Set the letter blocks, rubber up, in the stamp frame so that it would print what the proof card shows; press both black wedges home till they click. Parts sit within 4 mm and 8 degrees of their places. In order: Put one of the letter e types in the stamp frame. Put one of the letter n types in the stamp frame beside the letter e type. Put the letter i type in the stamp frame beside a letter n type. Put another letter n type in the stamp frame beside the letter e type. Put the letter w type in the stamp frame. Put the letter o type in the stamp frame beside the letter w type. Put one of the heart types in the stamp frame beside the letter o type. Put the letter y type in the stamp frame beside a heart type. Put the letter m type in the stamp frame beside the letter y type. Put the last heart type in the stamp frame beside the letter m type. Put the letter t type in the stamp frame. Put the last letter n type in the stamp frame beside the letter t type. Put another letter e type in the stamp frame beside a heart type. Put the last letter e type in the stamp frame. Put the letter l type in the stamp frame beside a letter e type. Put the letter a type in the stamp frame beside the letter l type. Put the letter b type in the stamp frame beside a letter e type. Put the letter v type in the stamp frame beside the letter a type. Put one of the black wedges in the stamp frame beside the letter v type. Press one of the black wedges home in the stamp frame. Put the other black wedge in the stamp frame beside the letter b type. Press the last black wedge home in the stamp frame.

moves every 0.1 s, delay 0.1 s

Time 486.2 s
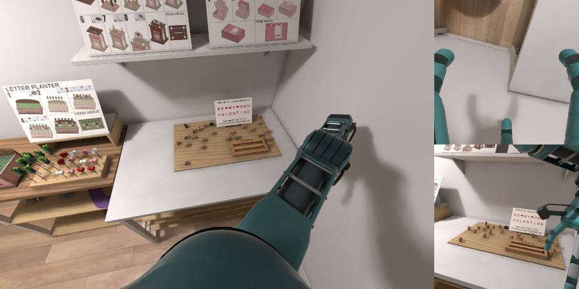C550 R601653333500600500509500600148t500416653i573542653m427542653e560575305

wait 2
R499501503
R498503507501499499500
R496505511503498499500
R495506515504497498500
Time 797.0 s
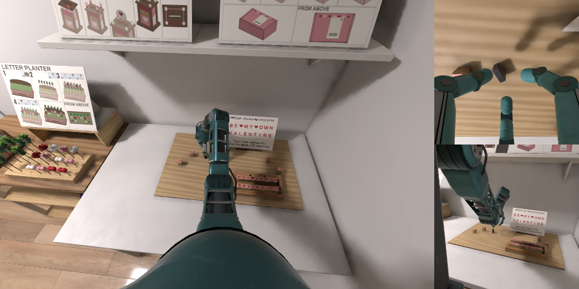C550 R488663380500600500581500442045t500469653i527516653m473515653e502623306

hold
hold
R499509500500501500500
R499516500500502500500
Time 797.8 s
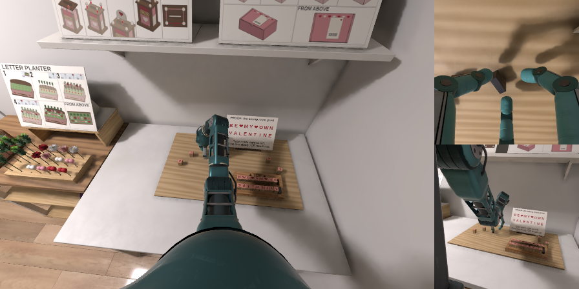C550 R488672380500600500580500440045t500469653i527516653m473515653e502625305

hold
hold
hold
Rt500506500m504498500
hold
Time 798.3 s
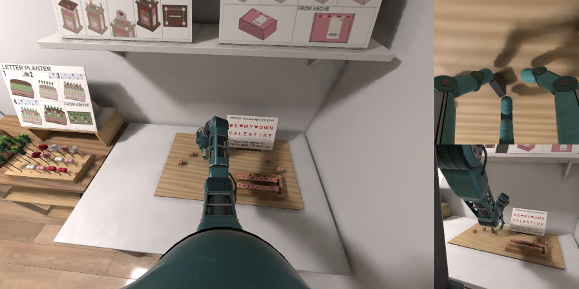C550 R488672380500600500580500440042t500472653i527516653m475515653e502625304

Rt500506500m504498500
Rm504498500
Rt500502500m504498500
Rt500503500m505497499
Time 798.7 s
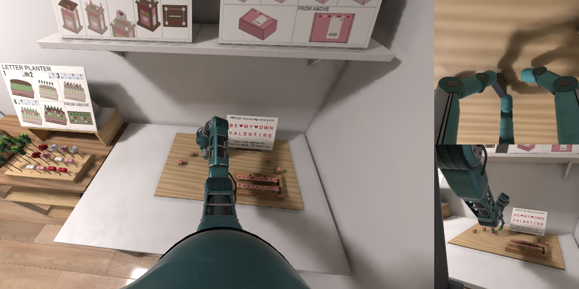C550 R488672380500600500580500440038t500475653i527516653m477513653e502625304

Rt500504499m506496498
Rt500505499m507496498
Rt500505498
Rt500506497m507496497
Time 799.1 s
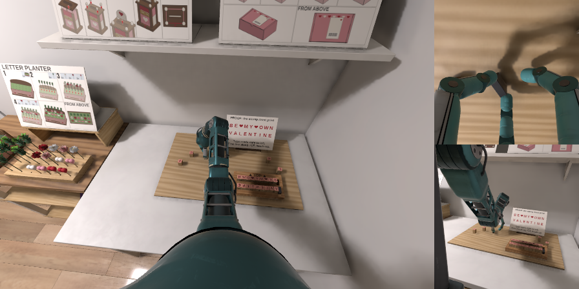C550 R488672380500600500580500440037t500476653i527516653m478513653e502625304

hold
hold
R500492500
R501481500
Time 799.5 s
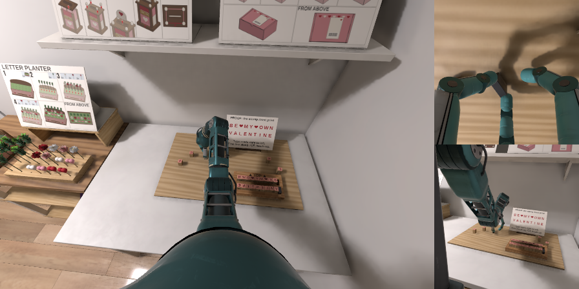C550 R488671380500600500580500440037t500476652i527516653m478513653e502625304

R507468498499501501500
R517461494499502502500
R533462487498502502500
R546470481498503501500
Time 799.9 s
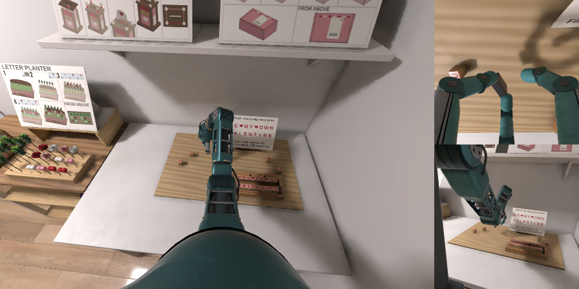C550 R496656377498600499579501438036t500476652i527516653m478513653e506623306

R553479478498504500500
R556486475498505500500
R558492474498506499500
R557496473498507499500
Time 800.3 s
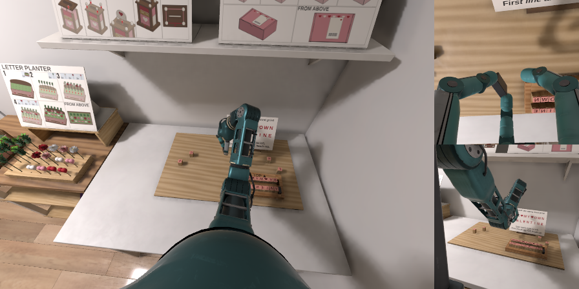C550 R522649366498600497573500432036t500476652i527516653m478513653e518625302

R557498473499508499500
R557500472499508499500
R557502472500509498500
R556503472500510498500
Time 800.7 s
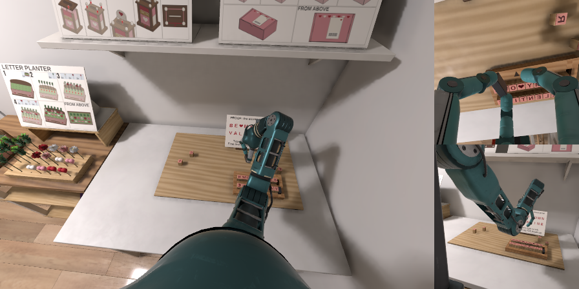C550 R544649355499600497565499424036t500476652i527516653m478513653e530628295

R555506471500512499500
R554508471501512499500
R553514470501512498500
R547519472501512497500
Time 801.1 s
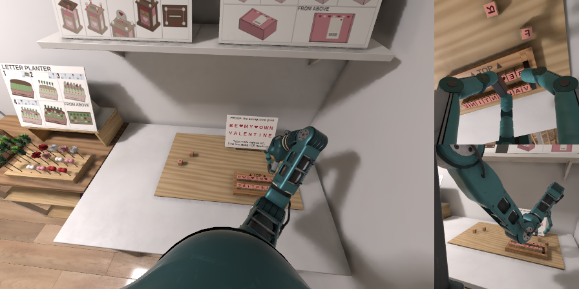C550 R570654341500600499548499412036t500476652i527516653m478513653e539629285

R529525482501508498500
R510527493500503499500
R500522498500501499500
R498513500
